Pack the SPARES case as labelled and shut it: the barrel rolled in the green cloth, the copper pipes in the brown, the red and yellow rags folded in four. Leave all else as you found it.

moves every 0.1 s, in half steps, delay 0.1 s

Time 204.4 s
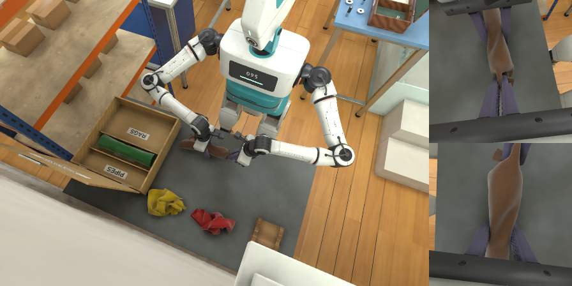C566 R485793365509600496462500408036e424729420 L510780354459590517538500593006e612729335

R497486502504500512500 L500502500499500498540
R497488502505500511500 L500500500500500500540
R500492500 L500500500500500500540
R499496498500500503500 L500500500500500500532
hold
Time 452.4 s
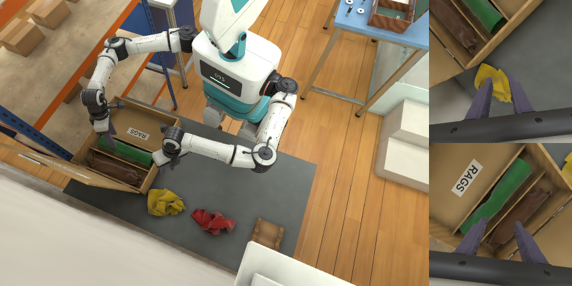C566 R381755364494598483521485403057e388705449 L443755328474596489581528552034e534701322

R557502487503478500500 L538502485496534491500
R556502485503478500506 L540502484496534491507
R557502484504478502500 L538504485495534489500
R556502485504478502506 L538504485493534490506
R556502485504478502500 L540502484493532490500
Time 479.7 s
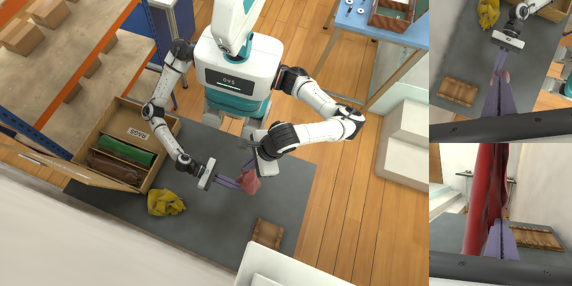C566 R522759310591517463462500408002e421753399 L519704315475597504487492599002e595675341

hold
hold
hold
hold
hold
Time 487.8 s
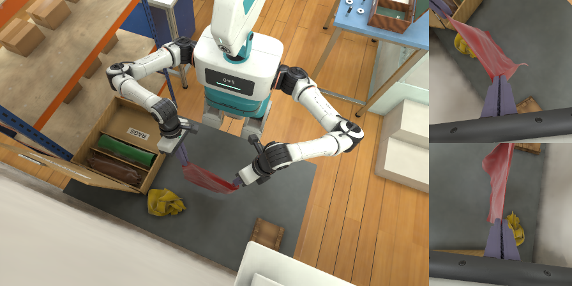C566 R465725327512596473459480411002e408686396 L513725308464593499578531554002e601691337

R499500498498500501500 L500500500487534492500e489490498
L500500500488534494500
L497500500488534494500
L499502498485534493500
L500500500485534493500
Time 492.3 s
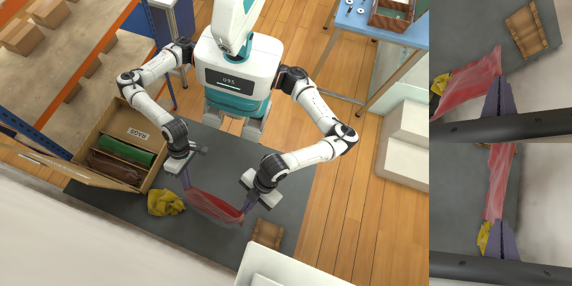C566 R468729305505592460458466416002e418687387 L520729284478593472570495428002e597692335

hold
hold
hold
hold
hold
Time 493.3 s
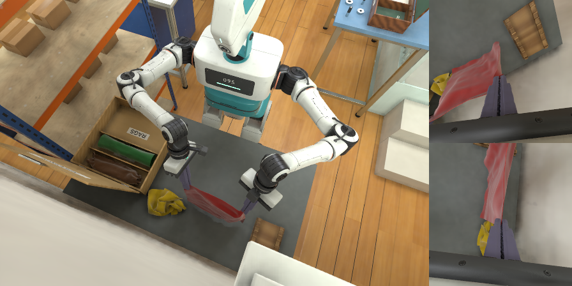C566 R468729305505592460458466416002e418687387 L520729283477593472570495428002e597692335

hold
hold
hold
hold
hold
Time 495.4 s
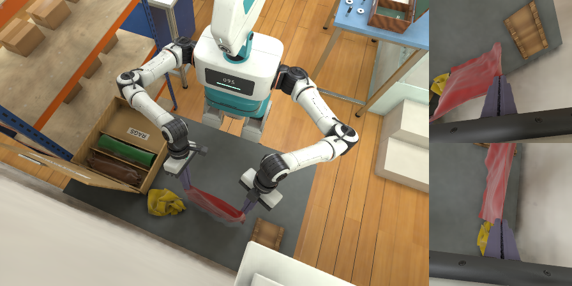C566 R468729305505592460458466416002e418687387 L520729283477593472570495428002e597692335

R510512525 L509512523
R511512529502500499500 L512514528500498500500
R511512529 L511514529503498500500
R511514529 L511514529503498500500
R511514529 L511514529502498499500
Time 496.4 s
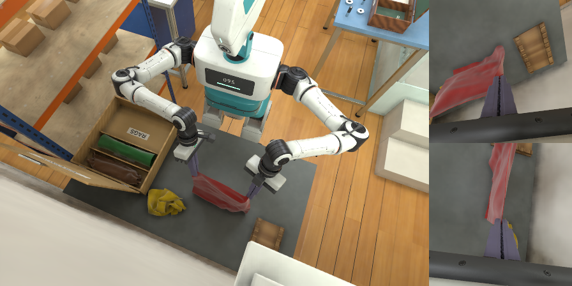C566 R474735320506593463458468415002e413687391 L526736299479594473574498432002e608695339

R514514534503500498500 L514514534504496499500
R513516532 L513518532504498499500
R512520531504498499500 L512520531504500499500
R511524529 L511522529
R512524528504500499500 L512522528503500498500
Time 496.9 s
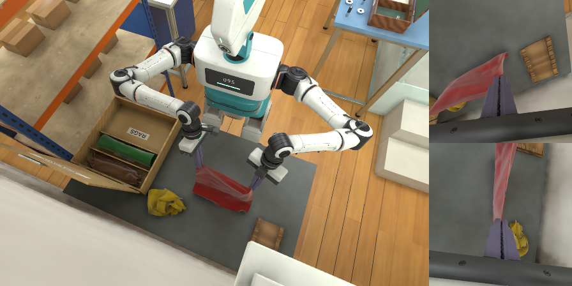C566 R478740329507594465458471414002e410689392 L530740308480595476575500434002e613697342

R512522528503500498500 L512522528
R512522531503498498500 L512522528504500499500
R511522529504498499500 L511524529504502499500
R511524529504500499500 L512524531504502499500
R512526531504500499500 L514524530503500498500
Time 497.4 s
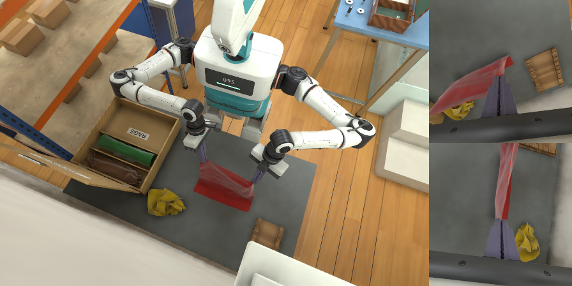C566 R481746337508594468458474413002e409691392 L533747316480596479575501433002e617699344

R512528531503500498500 L512526531503500498500
R512528531503498498500 L513528532503500498500
R513528532503498498500 L513530532504500499500
R513528532504500499500 L512528531504500499500
R513528532504500499500 L512528531504502499500
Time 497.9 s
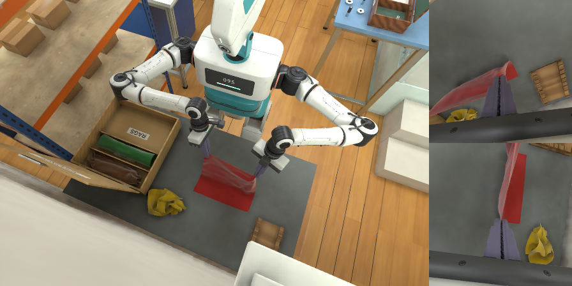C566 R485754346510595471458478412002e408694392 L537754324482597482575502434002e622702347

R513528532 L513528532503502498500
R512528531503498498500 L513528532503500498500
R511528529 L511528529504500499500e511502512
R511528526504500499500 L511528526506500498500
R511528526506500498500 L511528526
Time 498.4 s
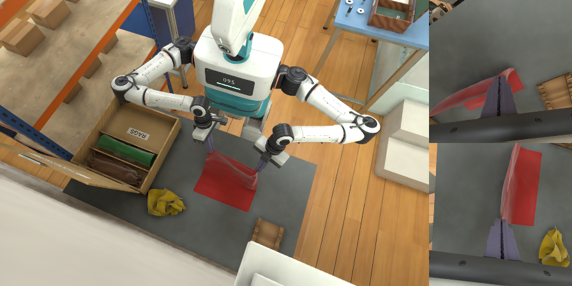C566 R488762354511596474459481411002e408698392 L540762333483597486574503433002e626704351

R510526525e503504498 L510526525503500498500
R504516517502498499500 L506514515
hold
R500500500502500499500 L500502500
hold
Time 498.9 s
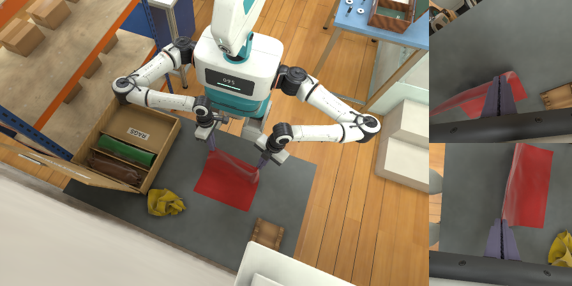C566 R490766358513596476459483410002e408699391 L542766337484598488574504433002e627706352

hold
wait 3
R493498483503500498500 L494498485503498500500
R487498468507498495500 L487496468507496500500
R485498462510498493500 L485496462510496500500
R485498462510498493500 L485498462508496501500
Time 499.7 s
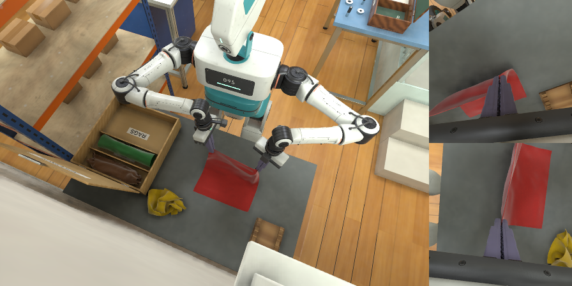C566 R489766355514597479459487410002e407700392 L541766333484598490575505435002e625706350

R487498465507498495500 L486500466506496501500
R489502471505498497500 L486502470504496499500
R488504472505498497500 L489504471
R488506472507498495500 L490504473503498500500
R488506472507500495500 L489504474504498499500
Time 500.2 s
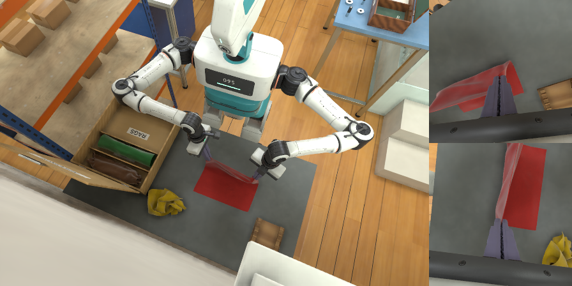C566 R485766346520597487461495408002e407703392 L537766324485599496577509437002e620706345

R490506473505500497500 L488506472504498499500
R489508471505498497500 L489510471504498499500e481498487
R490510473507498495500 L490512473504498499500e485496489
R489514474507498495500 L488512472504498499500
R488514472505498497500 L488514472504498499500
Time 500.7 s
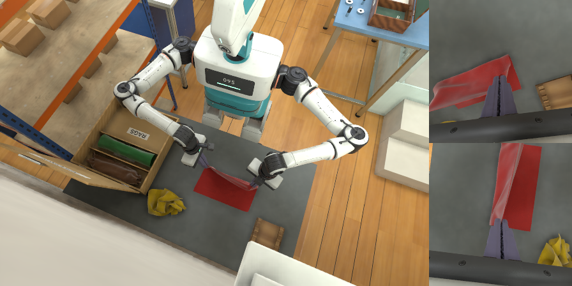C566 R482768338524597493462503408002e408706391 L534768317485599500578512439002e614706342

R488514472505498497500 L489514471504496499500
R490514473507498495500 L490514473503496500500
R490516475507498495500 L490516475503498500500
R491520477505498497500 L491520477504498499500
R492524479505498497500 L492522479504498499500
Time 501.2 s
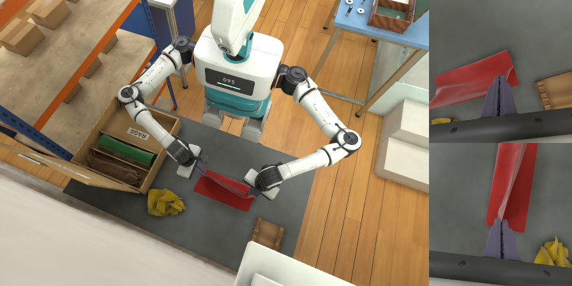C566 R479772331528596500464510407002e411710388 L531772309486599504580514442002e608708338

R491524480505498497500 L491524480504498499500
R491522480505498497500 L492524479504498499500
R492522479507498495500 L492524479504498499500
R492526479507498495500 L493526480504496499500
R492532481505498497500 L492532481506496498500
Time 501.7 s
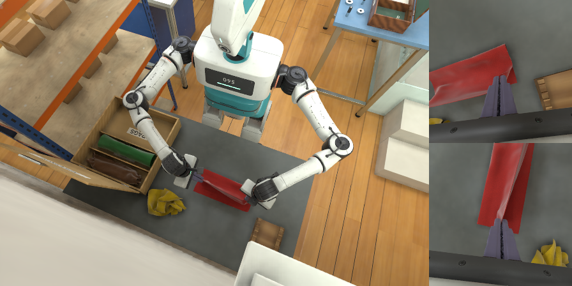C566 R476779325532595505467517407002e415714385 L528779303487599509581516444002e602711335

R492536481505500497500 L492534481507498500500
R493532483505500497500 L493530483507498500500
R496520491 L496518488
L499506496
hold
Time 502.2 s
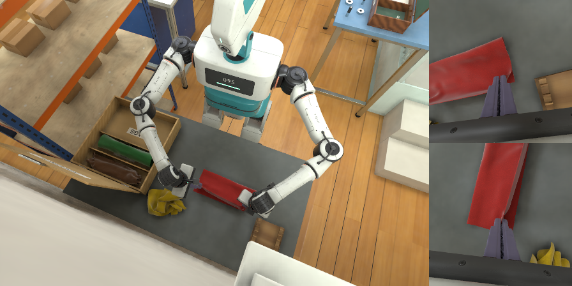C566 R475787321535593510468522408002e421719382 L526787299487598515582519447002e595714333

hold
hold
hold
R503488508 L503488508
R506478515498500501500 L507478517497500500500
R506474518496500501500 L509474520
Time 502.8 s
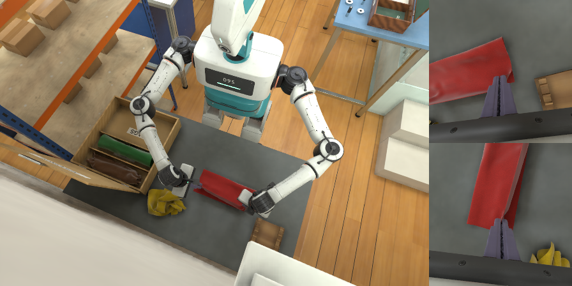C566 R475786321535593510468522408002e420718383 L526786300487598515582519447002e596714333

R507474520 L509474520
R507476520498500501500 L508474519500500500500
R508476521 L511476519497500500500
R507474524497500502500 L512474524496500501500
R510472527495500503500 L511472526496502501500
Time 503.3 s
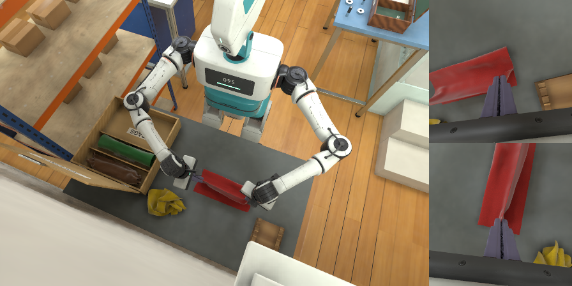C566 R477779326533594507468518407002e415715386 L529779305487598512582517446002e602711335

R511470529495502503500 L511472526497502500500
R510470527495502503500 L511472526497502500500
R510472527495502503500 L512470528496502501500
R511472529496502505500 L511472529496502501500
R510476527496500505500 L510476527496502501500e522484514
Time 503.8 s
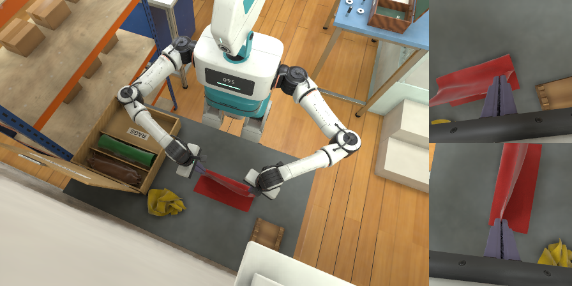C566 R480771334530595501465512407002e409710390 L532771312486599508581515444002e609708339

R510480525495500503500 L510480525
R510482525495502503500 L510482525497502500500
R510482525495502503500 L510482525496502501500
R510482525495502503500 L510482525496502501500
R509484526495502503500 L510484525496502501500
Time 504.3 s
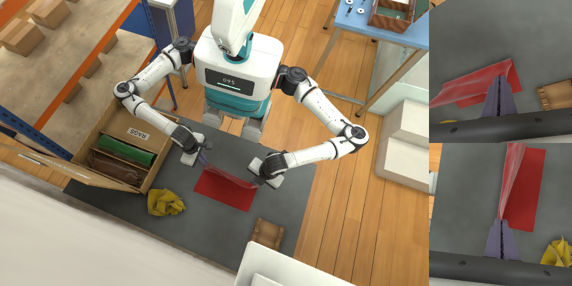C566 R483765341526596495464505407002e407706392 L535765320486599503580513442002e615705342

R509496526497500502500 L510498525496502501500
R510510525497500502500e496492505 L510512525497502500500
R511518526497502502500 L511518526497502500500e516504513
R509518523497502502500 L509518523
R500516503 L500514503
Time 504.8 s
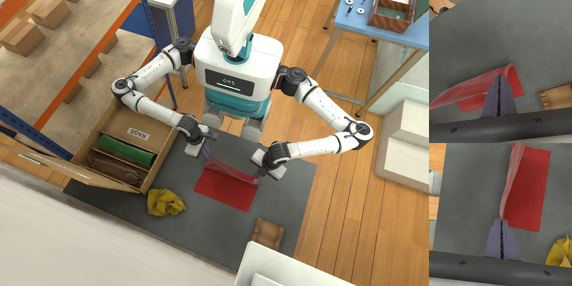C566 R485765348523597491462501407002e406703393 L538765326485599500579511440002e620706346

R492516481503498498500 L493516480503498500500
R488512469505498497500 L488512469504498499500
R488512469505498497500 L488512469504498499500
R488518472505498497500 L489518471504498499500
R489526471505498497500 L489526471504498499500
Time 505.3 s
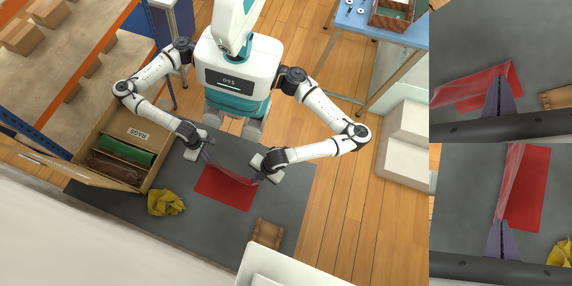C566 R484769344525597494463503407002e406706392 L536769322486599502579513441002e617707344

R489528471505500497500 L489528471504498499500
R488528472505500497500 L489528471504498499500
R488528472505498497500 L489528471504498499500
R489528471507498495500 L489528471504496499500
R488528469507498495500 L489528471504496499500
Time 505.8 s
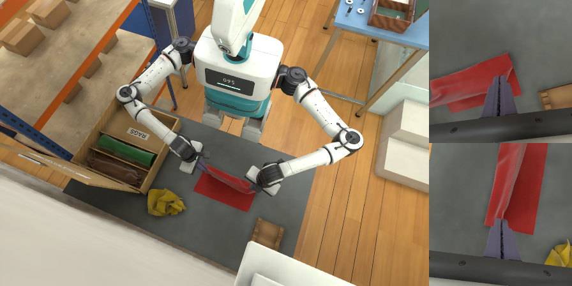C566 R481777336528596500465510407002e409711390 L533776315486599507580515443002e611710340

R489526471505498497500 L489528471
R490524475505498497500 L490526475503498498500
R492522479505498497500 L492522479504498499500
R491522480505498497500 L492520479504498499500
R491520480505498497500 L492520479504498499500
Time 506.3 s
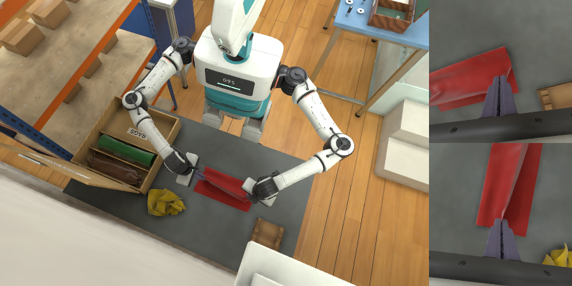C566 R478784329533594506468517407002e413716387 L530784307487598512582517445002e604713336

R491520480505498497500 L493522480504498499500
R492520481505498497500 L494520482503498498500
R495512489 L496512488502498499500
R498504497
hold
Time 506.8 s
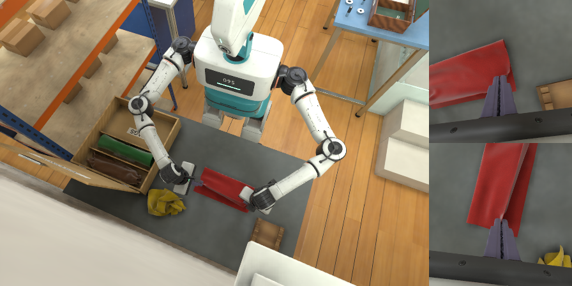C566 R476789324536593511470522407002e418720384 L528789303488598515583519447002e598715334

hold
hold
R500500500
R499502498 L500502497
R497508492503500500500 L497508492
R495514489 L496514488
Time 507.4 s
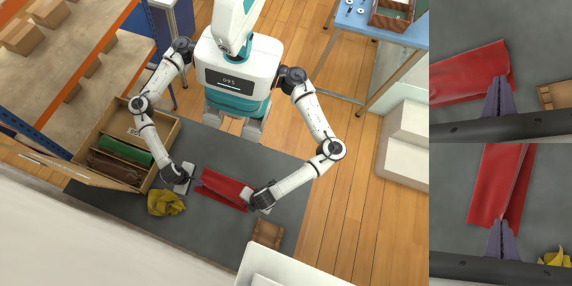C566 R476789324535593510470522407002e418720384 L528789302487598515583519447002e598715334

R495514489502500499500 L495516486502500499500
R495512489502500499500 L496514488
R496512488502500499500 L496512488
R499510491503500500500 L497510490
hold
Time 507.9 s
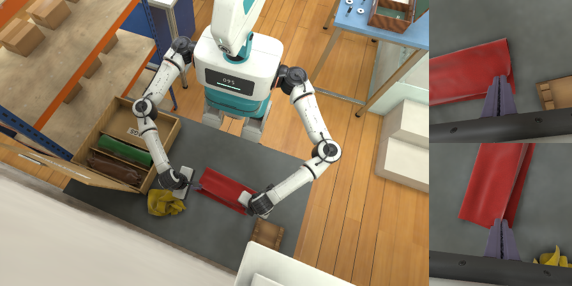C566 R474792321536592512470524408002e423722382 L527792299488598516583519447002e595717333

hold
R497500500
hold
hold
hold
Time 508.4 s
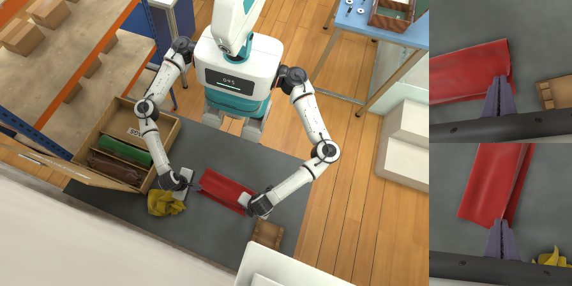C566 R474793320536592513470525408002e424722381 L527793299488598516583519447002e594717333

hold
R500500500499500498528 L502502499502500499528
hold
hold
hold
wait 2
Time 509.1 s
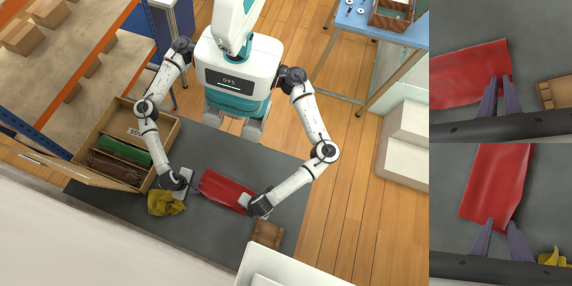C566 R474793320536592513470524408030e423722382 L527793298488598517583519447023e594718333

hold
L499498498
R495492496 L500490493
R490484493 L502482489
R486478490 L501480487
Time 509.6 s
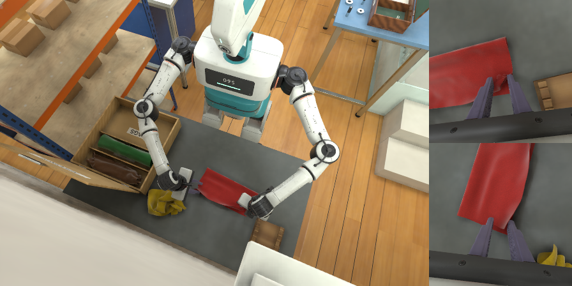C566 R473792320536592513470525408030e423722382 L527792297488598517583519447030e593717333

R486478490 L501480484
R487480489 L501478484
R487480492498498501504 L502478486499500498504
R486470500492490503500 L505474494495496496500e504478499
R484462512488482504508 L510468503491492494508
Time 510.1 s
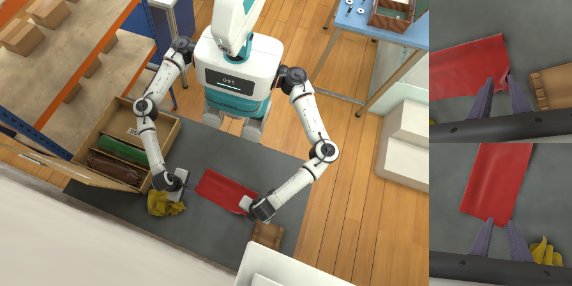C566 R469786318536593512471523407030e424719381 L527786294489598516583518448030e592715332

R483458517483478504500 L511466509488490494500
R486458518483476504504 L511466509489490495504
R486458518483476504500 L511466509489490495500
R486460518483476504500 L510468510491490494500
R485466523485474506500 L509476516494492495500
